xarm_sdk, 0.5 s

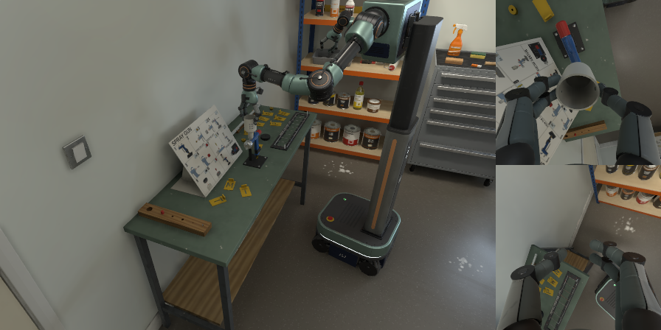R 513 -389 370, 48 -17 -86, -74 -60 -29, 33, tips 0 -26 145, 12 25 147, -12 24 147. L 444 546 284, 0 0 -100, -98 21 0, 50, tips 0 34 145, 12 -33 147, -12 -33 146. Base. Camera -381 1655 979, 50 -65 -57, -81 -59 -3
right.set_servo_cartesian([513.3, -389.1, 369.6, -161.2, -24.2, -59.0])
right.set_gripper_position(224)
right.move_thumb(0.0, -25.7, 145.1)
right.move_index(11.5, 24.7, 146.5)
right.move_middle(-11.5, 24.4, 146.8)
left.set_servo_cartesian([444.5, 545.8, 284.5, -180.0, 0.2, -102.2])
left.set_gripper_position(334)
left.move_thumb(0.0, 33.8, 145.4)
left.move_index(11.5, -33.0, 146.8)
left.move_middle(-11.5, -32.7, 146.4)
base.move(0.0, 0.0, 0.0)

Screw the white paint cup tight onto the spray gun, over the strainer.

right.set_servo_cartesian([513.5, -389.0, 369.5, -161.2, -24.2, -59.0])
right.set_gripper_position(227)
right.move_thumb(0.0, -25.8, 145.1)
right.move_index(11.5, 25.1, 146.7)
right.move_middle(-11.5, 24.7, 146.1)
left.set_servo_cartesian([445.2, 546.6, 284.7, -180.3, -0.2, -161.9])
left.set_gripper_position(236)
left.move_thumb(0.0, 20.1, 142.4)
left.move_index(11.5, -21.4, 144.7)
left.move_middle(-11.5, -22.3, 144.5)
